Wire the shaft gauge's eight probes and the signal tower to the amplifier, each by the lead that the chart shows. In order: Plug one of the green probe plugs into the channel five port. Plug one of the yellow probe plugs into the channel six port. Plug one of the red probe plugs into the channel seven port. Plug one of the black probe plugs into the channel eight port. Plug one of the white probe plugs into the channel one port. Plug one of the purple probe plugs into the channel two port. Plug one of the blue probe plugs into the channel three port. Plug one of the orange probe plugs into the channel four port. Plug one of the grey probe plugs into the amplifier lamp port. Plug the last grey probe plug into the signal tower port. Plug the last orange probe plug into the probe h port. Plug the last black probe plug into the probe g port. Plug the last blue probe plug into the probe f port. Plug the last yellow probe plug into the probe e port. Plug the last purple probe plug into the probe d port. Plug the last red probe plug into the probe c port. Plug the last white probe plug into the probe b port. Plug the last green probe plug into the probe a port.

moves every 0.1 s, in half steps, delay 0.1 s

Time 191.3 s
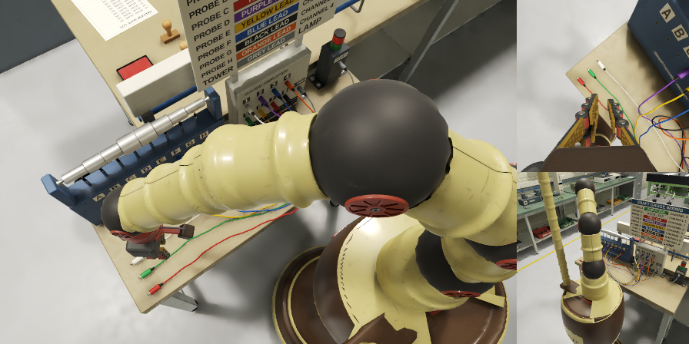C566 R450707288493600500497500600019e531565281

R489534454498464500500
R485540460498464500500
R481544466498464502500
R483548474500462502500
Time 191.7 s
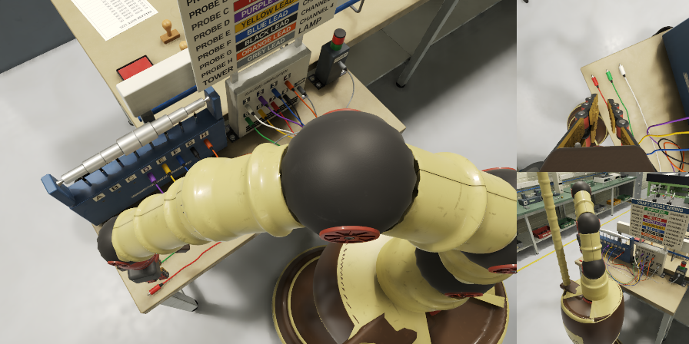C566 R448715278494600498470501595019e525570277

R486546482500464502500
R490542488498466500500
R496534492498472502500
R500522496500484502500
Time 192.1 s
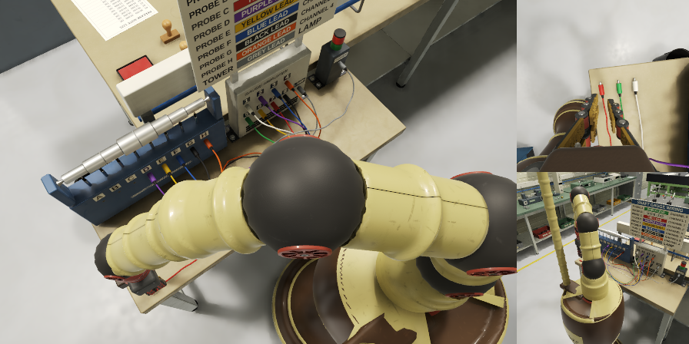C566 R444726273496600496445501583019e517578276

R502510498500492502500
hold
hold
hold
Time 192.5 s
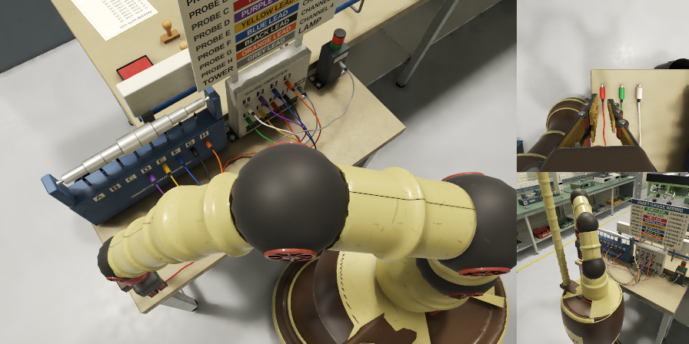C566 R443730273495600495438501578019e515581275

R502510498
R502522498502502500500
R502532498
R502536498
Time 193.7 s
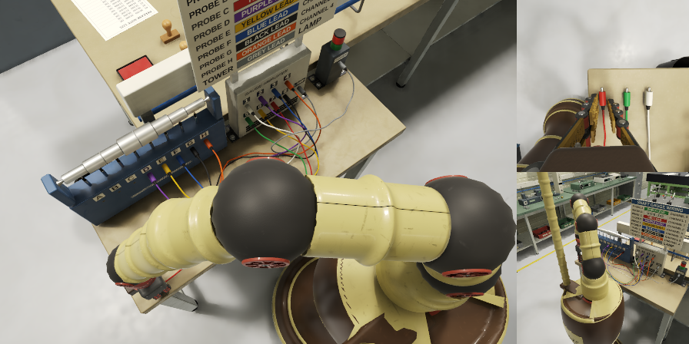C566 R443741272495600496439500579019e510588275

hold
hold
hold
hold
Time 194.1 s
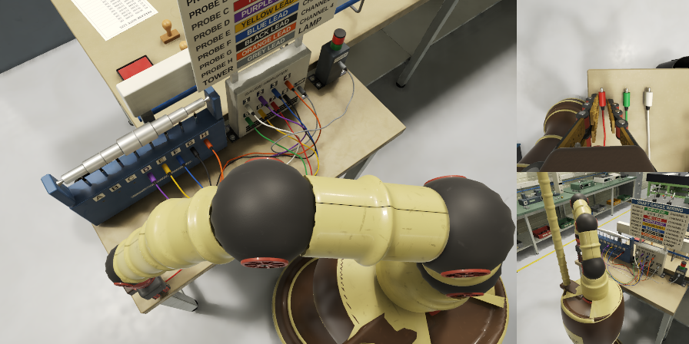C566 R443742272496600496439500579015e509588275

R504496498
hold
hold
hold
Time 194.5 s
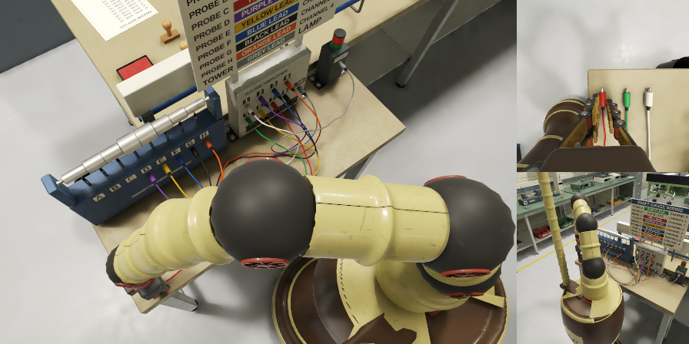C566 R443742272495600496439500579012e510588275

hold
R502486502
R504476502500502500500
R504462502500512500500
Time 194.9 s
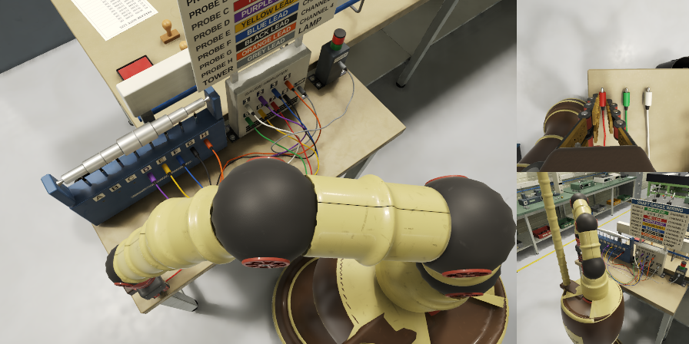C566 R443740272495600496439500579012e510588275

R506454504500522500500
R504446508500530500500
R504444512500534500500
R504446516500536500500
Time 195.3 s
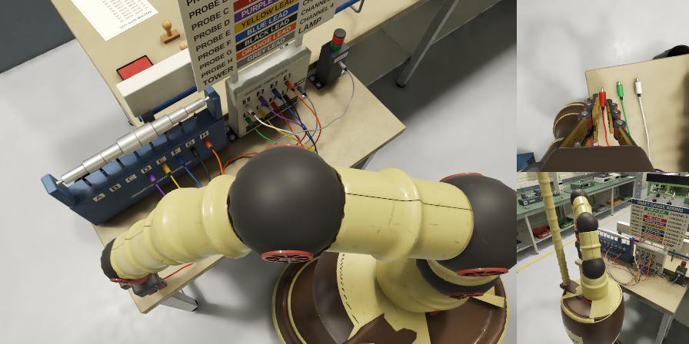C566 R443730274494600497454500589012e515582275

R504446520500538500500
R501448526500538498500
R501452530502538498500
R499458536502538500500
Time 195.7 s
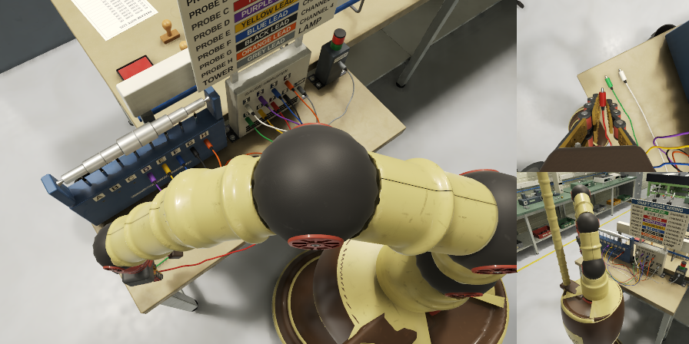C566 R444720279494600498481501598012e520575277

R497462540500538500500
R495468546500538500500
R493474550500538500500
R493482552502538500500
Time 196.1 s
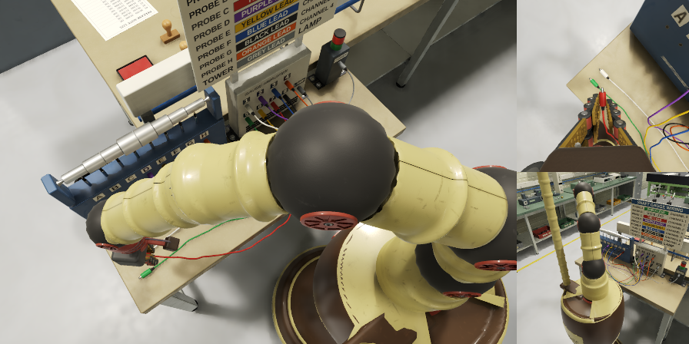C566 R442712288494600500510501599012e523571281

R493486552502536500500
R493490552502536500500
R491492552500538500500
R491496554500538502500
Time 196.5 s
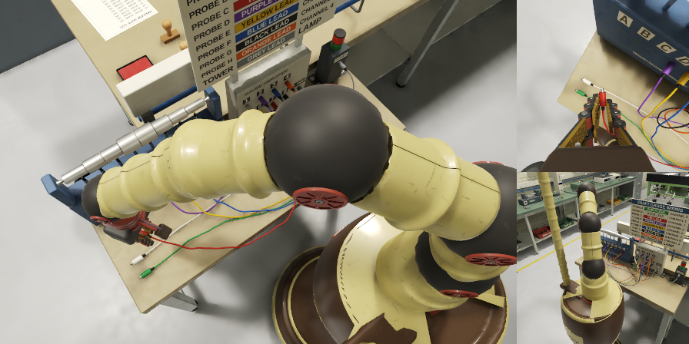C566 R440710300494600502538500593012e523572285

R491500554502538502500
R493502552502538500500
R493504552502538500500
R491506552502536502500
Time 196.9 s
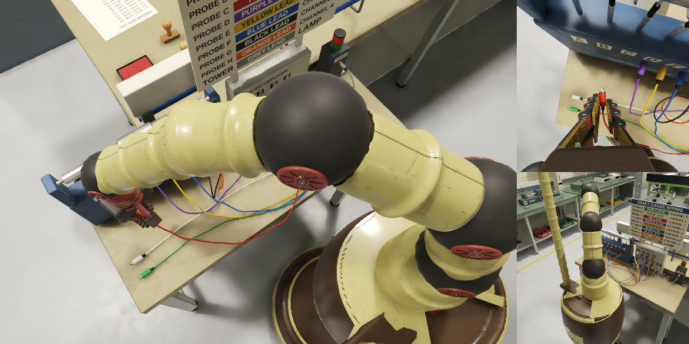C566 R437711312495600504563500578012e520574290

R491510550500534500500
R489508544500526500500
R491510534502516500500
R494506522502508502500
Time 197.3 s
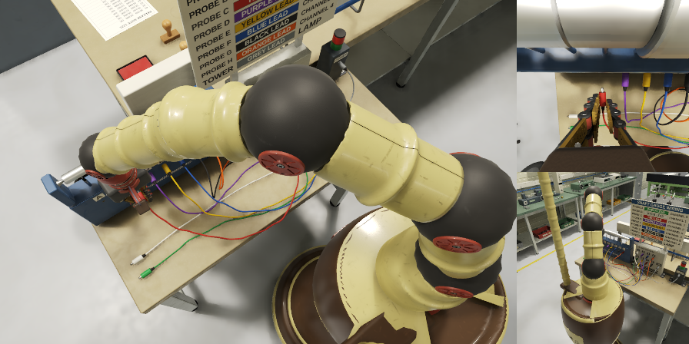C566 R435714322496600505579500561012e517578296

R496502512
R498498506
hold
hold
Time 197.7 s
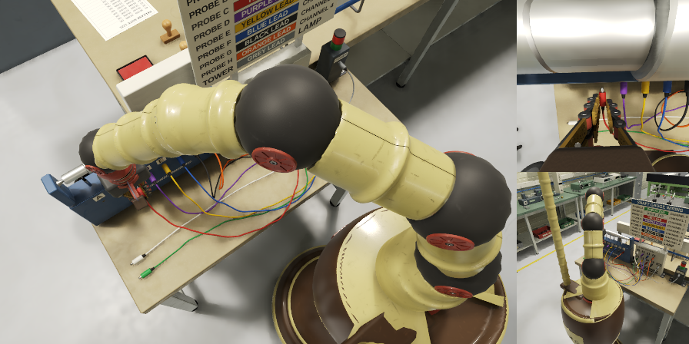C566 R433715325496600505580500560012e515580298

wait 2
R500498504
R496498508
R494498510
R496496510
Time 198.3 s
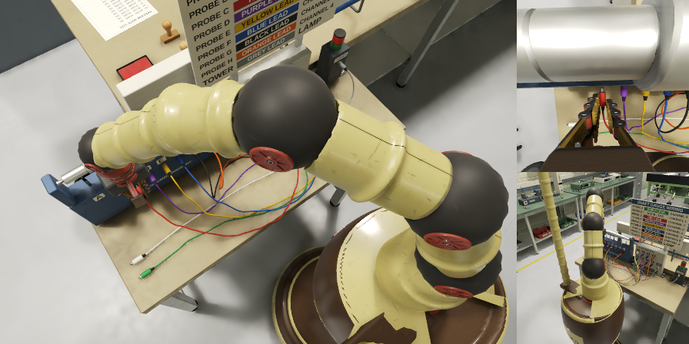C566 R432716326496600505580500560012e515581298

R496494510
R494494510
R494496512
R492496514
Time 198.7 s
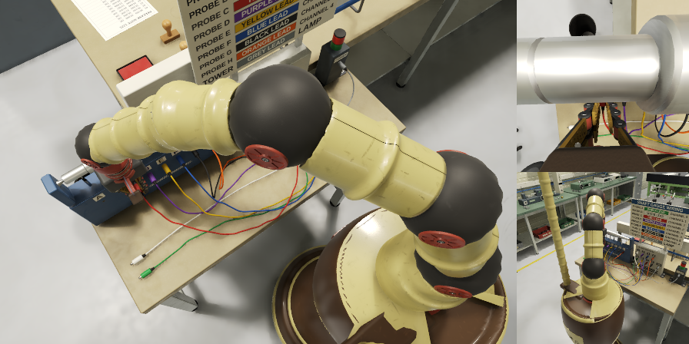C566 R431716328496600505580500560012e514582299

R492496516
R490496516
R492496514
hold
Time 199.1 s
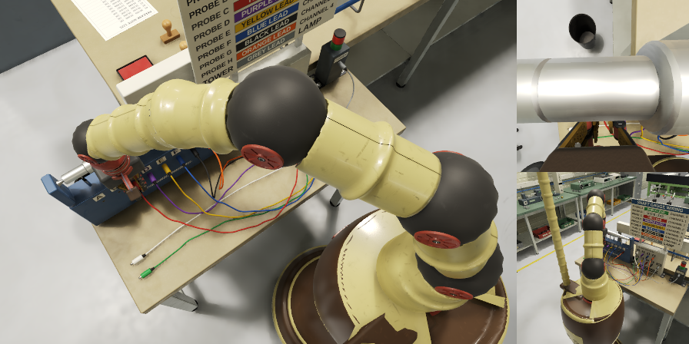C566 R430716329497600504580500560012e512584301

R498496504
R502496500
R504496496
R506496494
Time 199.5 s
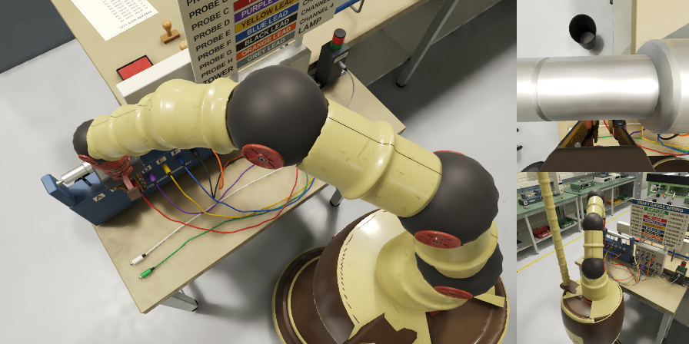C566 R430716329496600505580500560012e513584300

hold
hold
R506496496498500500515
R506496496498500500507
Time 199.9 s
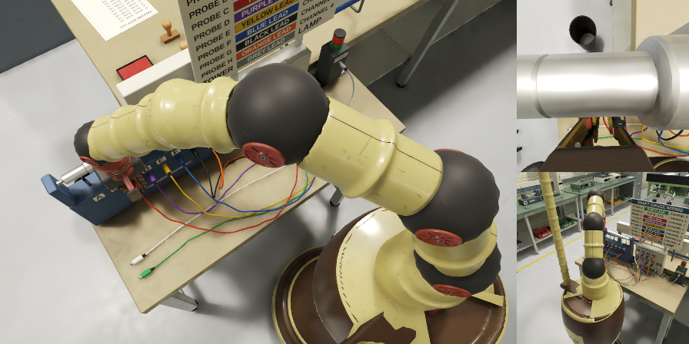C566 R430716329496600505580500560012e513583300

hold
R506496496
hold
hold
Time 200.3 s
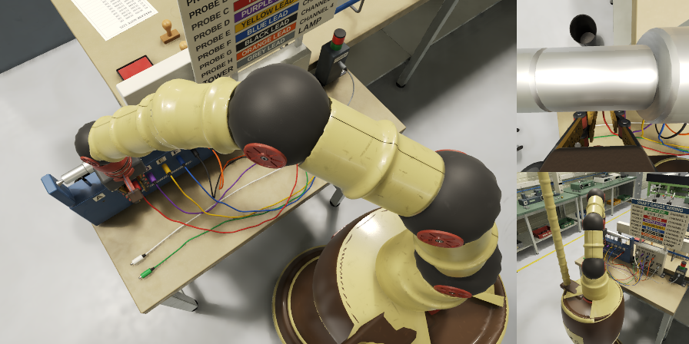C566 R430716329496600505580501560022e514583300

hold
hold
R504490498
R504484496
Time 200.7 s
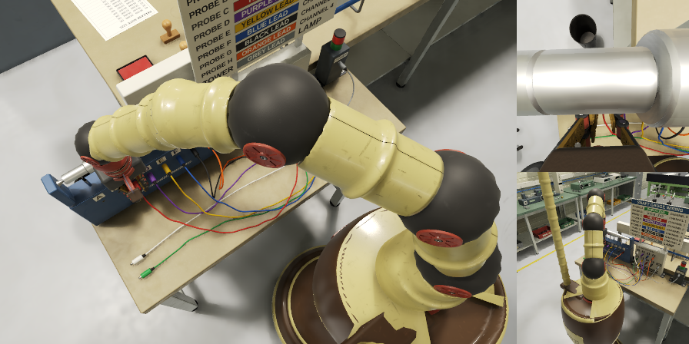C566 R430716329496600505580501560019e513583300

R506474494500498500500
R508466488
R508462482500490500500
R509464474500478500500
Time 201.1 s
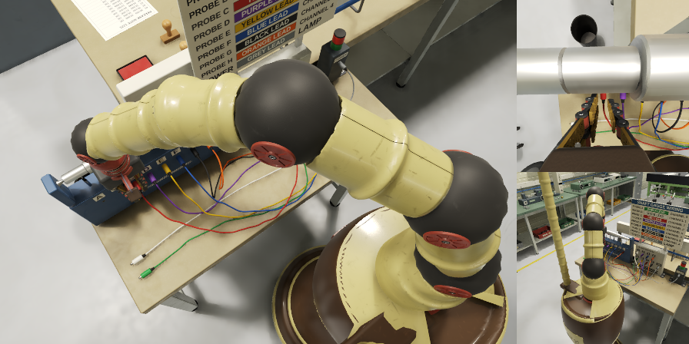C566 R431710327496600505579501561019e516580299

R511470466500470500500
R513476460500464500500
R513482456500462500500
R513486456500462500500
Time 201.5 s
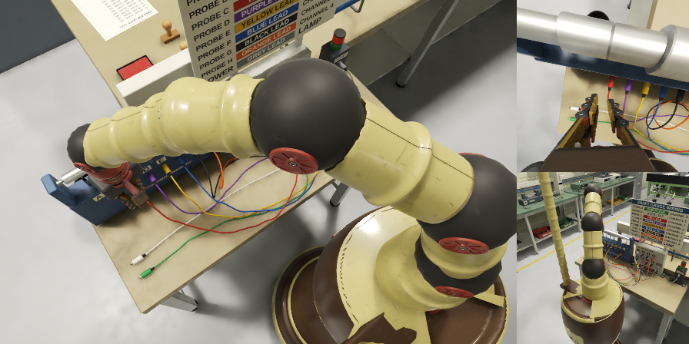C566 R433705319494600504562501578019e519575295

R513490454500462500500
R513492454500462500500
R513498456498462498500
R511502456498462500500
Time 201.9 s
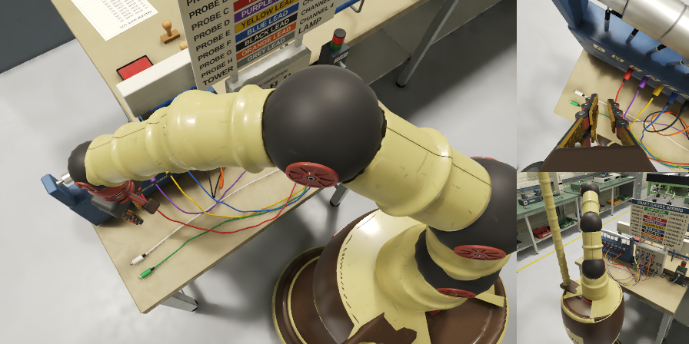C566 R435704309494600502537500593019e522572290

R509510458500464500500
R505516458500464500500
R499522462500462500500
R495528468498462500500
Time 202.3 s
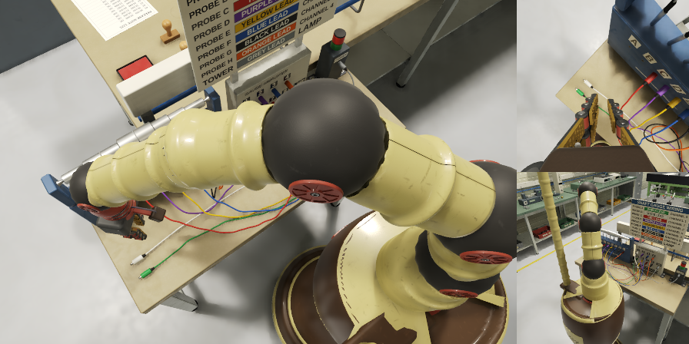C566 R436707300494600501509500600019e522572287

R491532474498462500500
R488534480500462500500
R490536482500462500500
R488536484500462502500
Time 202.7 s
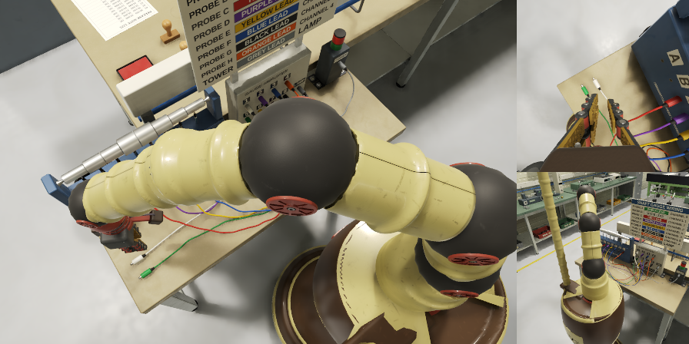C566 R433715295495600499480500598019e517576285

R490538486500464502500
R494540490498464502500
R496536492498464502500
R498530496500466500500
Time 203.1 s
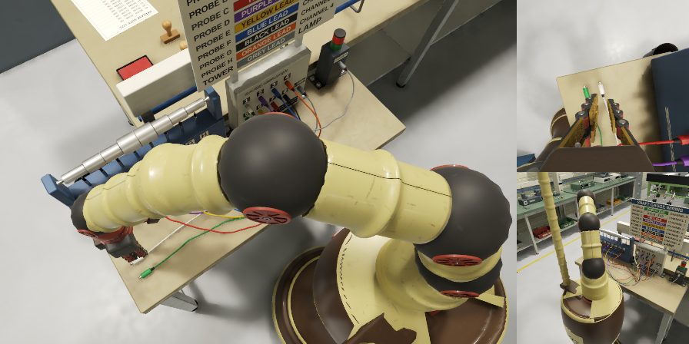C566 R431725292495600497453501588019e512583285

R500524496500474500500
R500516498500486502500
R502506500500494502500
hold
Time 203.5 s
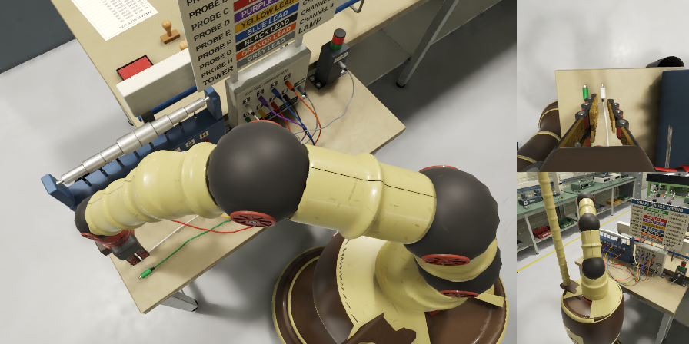C566 R430730292495600496439501580019e508587285

hold
hold
hold
R500510498
R500522498500502500500
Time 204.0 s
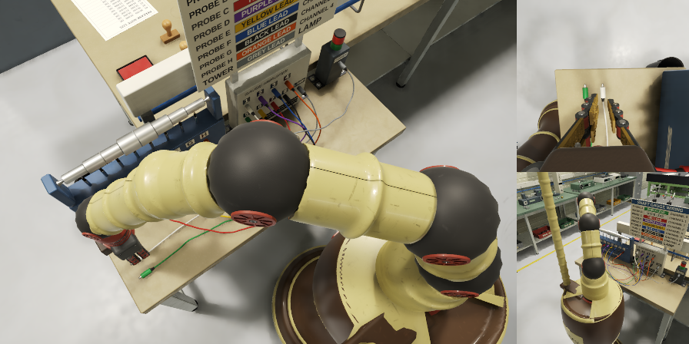C566 R430730292495600496439500579019e508587285

R500532498502504500500
R500534498
R502530496
R502522498
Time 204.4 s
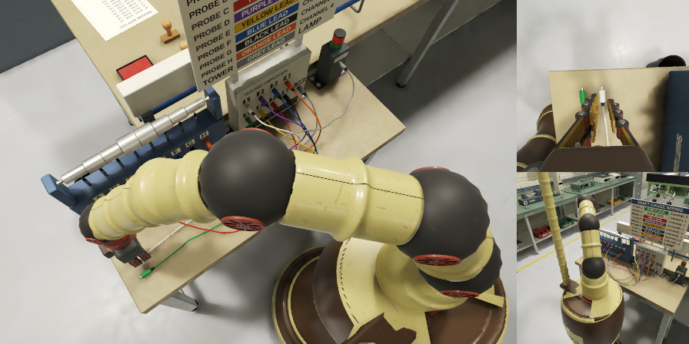C566 R429737291495600497441500580019e505592285

R502512500
R502508500
hold
hold
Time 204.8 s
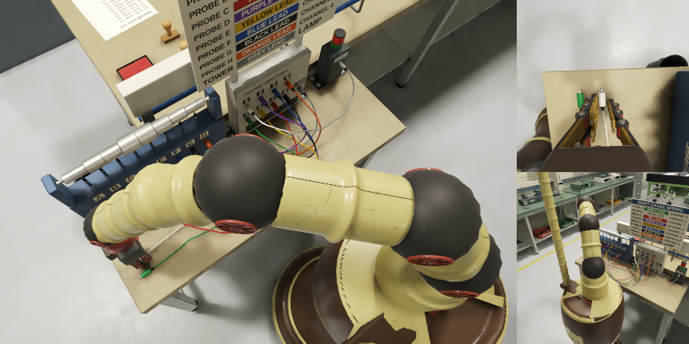C566 R429741291495600497441500580019e504595285

R504498498500500500481
hold
hold
hold
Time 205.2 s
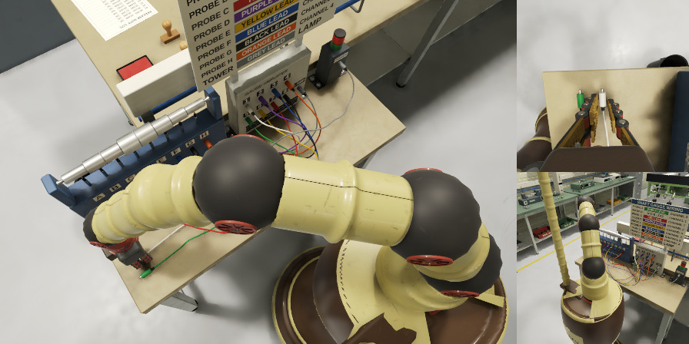C566 R429741291495600497441500580019e504595285

hold
R502498500
hold
hold
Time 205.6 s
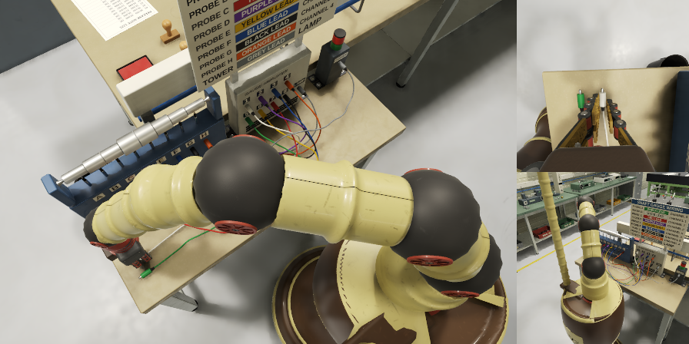C566 R429742291495600497441500580012e503595285

hold
hold
hold
hold
R502490502
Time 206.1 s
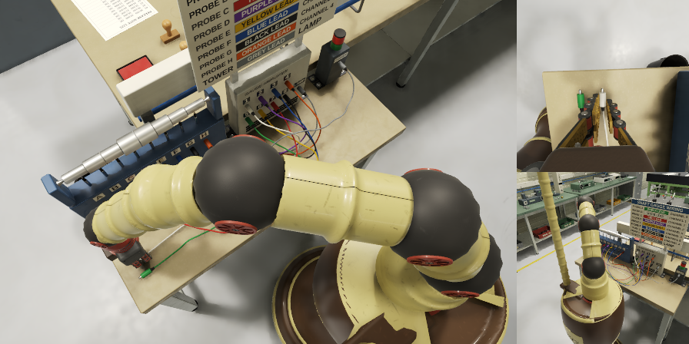C566 R429742291495600497441500580012e503595285

R504482502500502502500
R504472500500508502500
R506464500500516500500
R504458502500526500500
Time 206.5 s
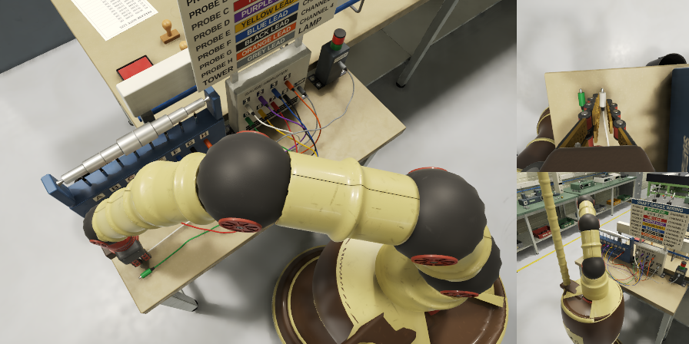C566 R429738291494600497444500583012e505593285

R504456504500534500500
R502456504500538500500
R502456504500538498500
R504456504500538498500
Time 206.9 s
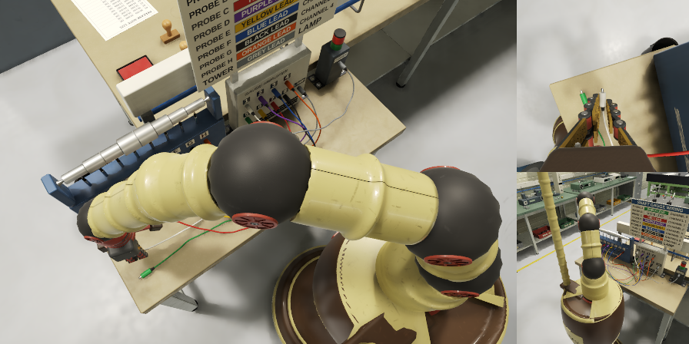C566 R430729292494600498467500595012e509587285

R504456506500538500500
R504458508500538500500
R504458510500538500500
R506460512500540500500
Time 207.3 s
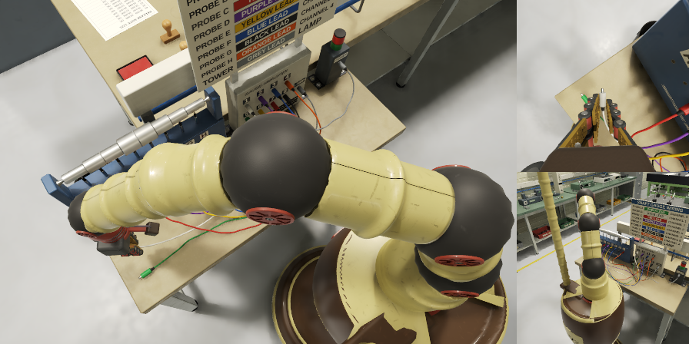C566 R430720294494600500496500600012e512582284

R504460514500540500500
R502462520500538500500
R501466524500538500500
R499474530500538500500
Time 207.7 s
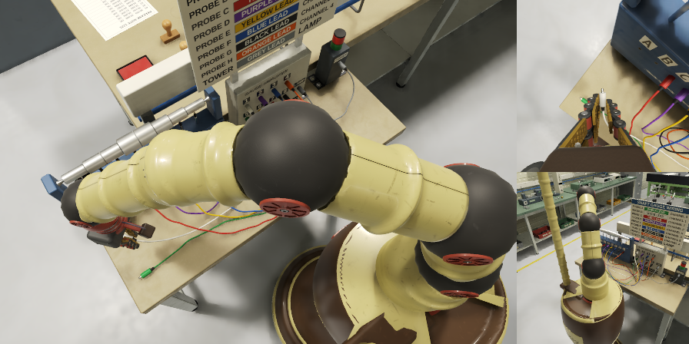C566 R430713298494600501526500597012e516578285

R499484536500538500500
R497494538502538500500
R497500538502538500500
R495504538500538500500
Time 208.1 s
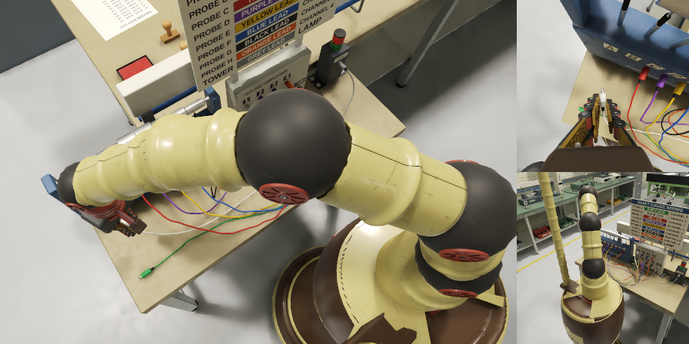C566 R429711305495600503553500585012e516577288

R491506536500538500500
R489508534502538502500
R489510534502534502500
R491508530500522500500
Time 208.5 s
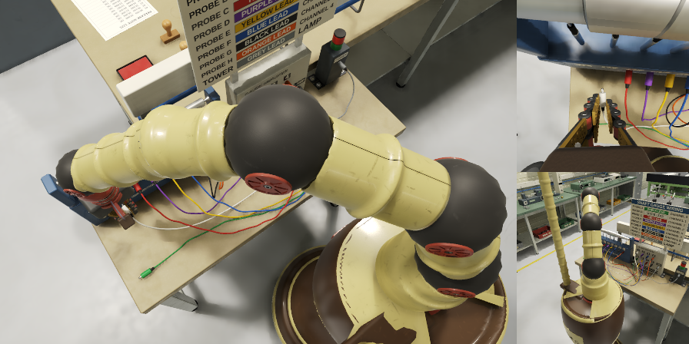C566 R427713313496600505575500566012e513581292

R492506522500510500500
R494504514
R496500510502502502500
R500498504
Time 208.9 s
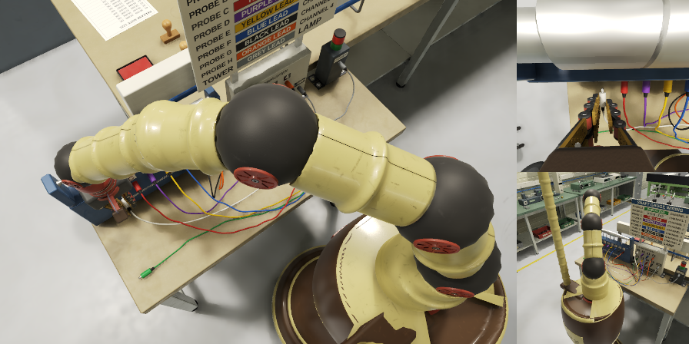C566 R424715318496600505580500560012e511584294

hold
hold
hold
R500496506498500500500
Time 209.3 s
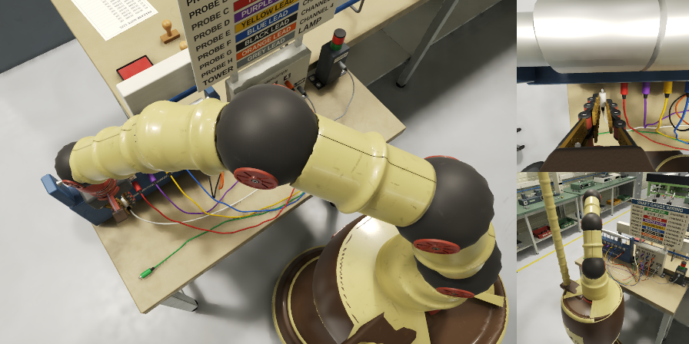C566 R424715318496600506580500560012e510584294

R496496510
R494496512498500500500
R496496510
R496496510
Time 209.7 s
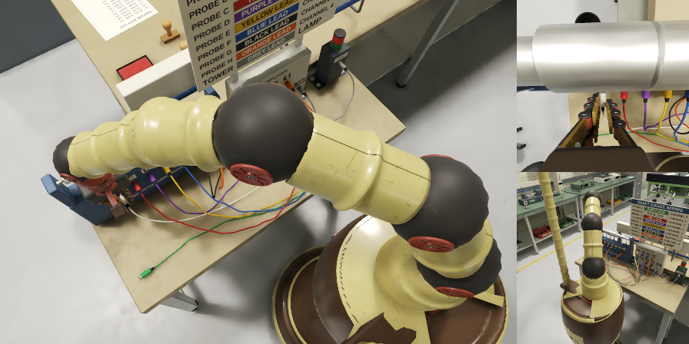C566 R423715321496600504580501560012e509585296

R496496510
R494496512
R492496514
R492496516
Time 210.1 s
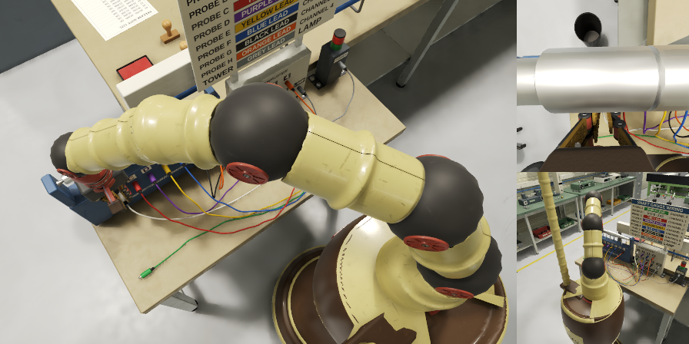C566 R421716322497600504580500560012e508587297

R490496516
R492496514
hold
R498496506
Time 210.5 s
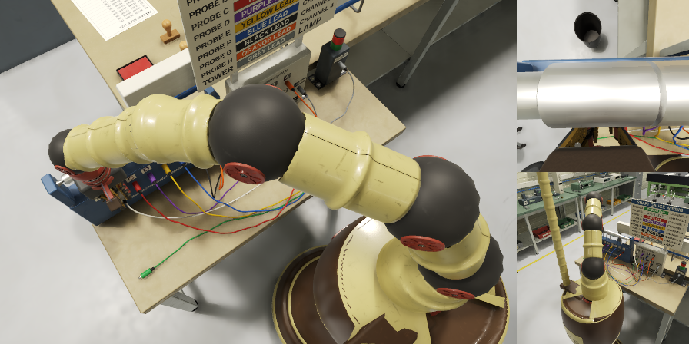C566 R421716323497600503580500560012e507588298

R502496500502500502500
R504496498
R506496494
hold
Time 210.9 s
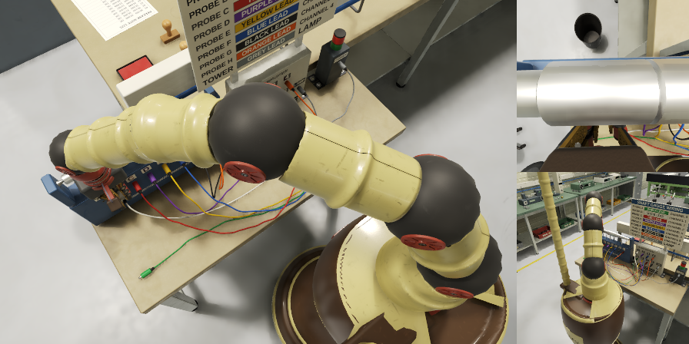C566 R421716323496600504580501560012e508588298

hold
R506494496500500500514
R506494496500500500507
hold
hold
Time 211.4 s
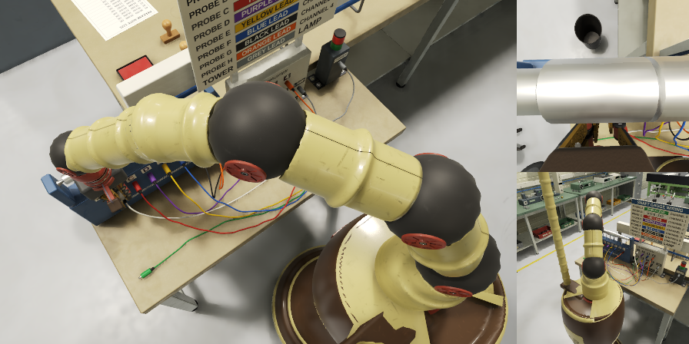C566 R421716323496600504580501560012e508587297

hold
R504496498
R504494500
R504486498
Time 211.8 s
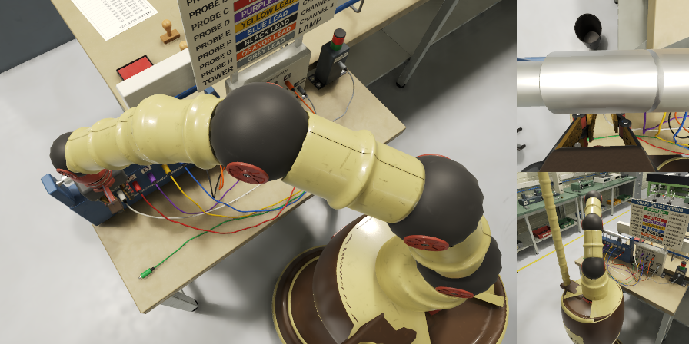C566 R421715322496600504580500560026e508587297

R506472494
R508462488500496500500
R512460480500488500500
R517462470500478500500
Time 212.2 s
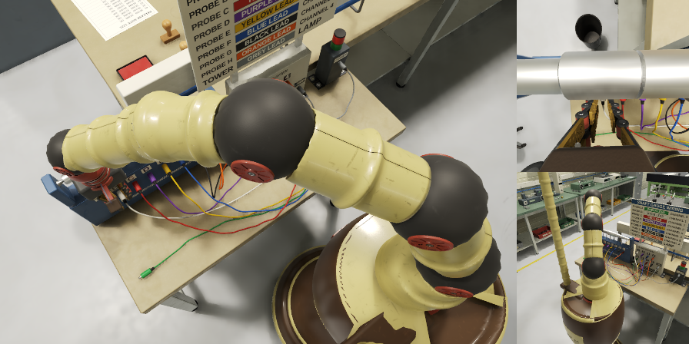C566 R422711321496600504579501561019e510584296

R521468462500470500500
R523476459500464500500
R525484457500462500500
R525488457498464500500
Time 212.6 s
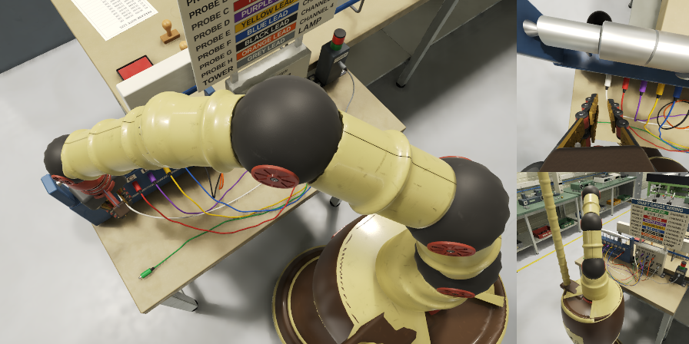C566 R426705314495600504564500577019e515577292

R525492457498464500500
R527494457500462500500
R527496455500462500500
R527498455500464500500
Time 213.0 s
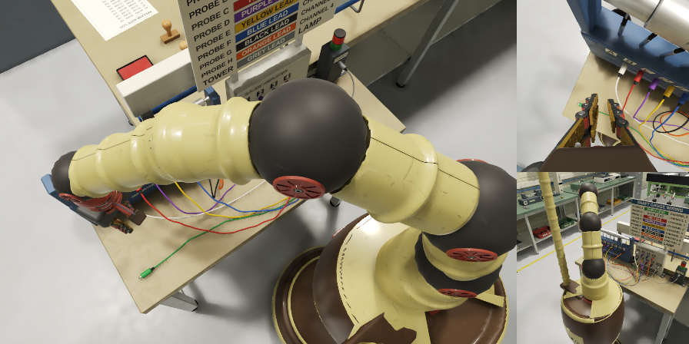C566 R431704304494600502540501592019e520573288

R525504455498464500500
R525508457498464500500
R523516459500464498500
R517520460500462500500
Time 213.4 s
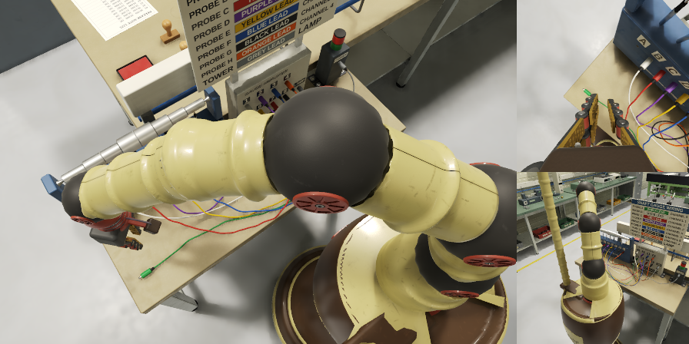C566 R436705294494600500513501599019e522571284

R513528464500462500500
R509534470498464500500
R504540478498464500500
R500542484500462502500
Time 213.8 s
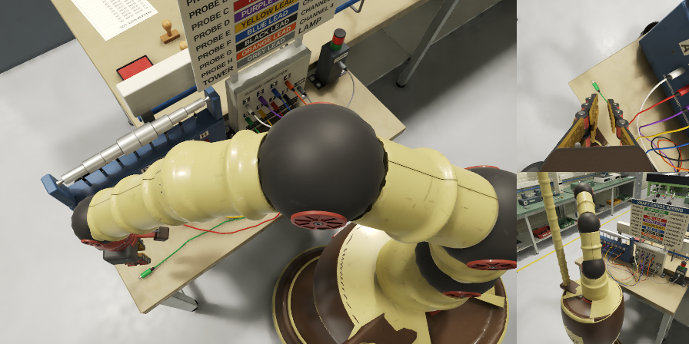C566 R438712286494600499485501599019e521573281

R498544488500462502500
R500544490500464500500
R500544492500466500500
R498536494498466502500
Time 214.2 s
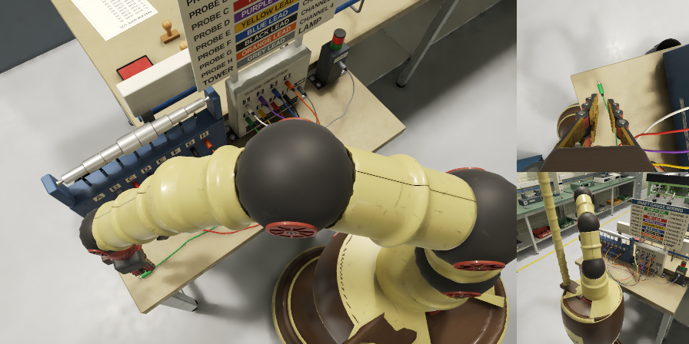C566 R437723284495600497457501590019e515579280

R502526498498472502500
R502516500500486502500
R502506498500494502500
R502500498500498500500
